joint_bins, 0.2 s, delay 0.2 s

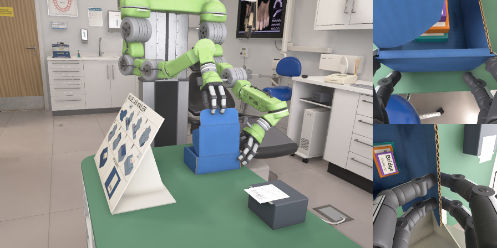R joints -26 -12 87 42 20 -106 58, 595 -13 971, 52 -1 -85, 85 -2 52, 0, tips 18 -4 144, 18 8 145, -18 9 146, -18 -3 145. L joints 9 11 53 14 80 -109 19, 564 96 782, -2 -72 -69, -100 3 0, 117, tips 18 67 147, 18 -66 147, -18 -56 149, -18 49 150. Torso joints 670. Base. Camera 1536 -490 1216, -90 35 -27, 35 94 3

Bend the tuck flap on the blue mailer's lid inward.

118 103 108 159 76 180 132 0 128 128 128 128 128 128 128 128 128 128 127 129 128 129 127 128 128 128 128 204 128 134 129 128 119 131 128 119 131 128 138 132 128 128 128 128
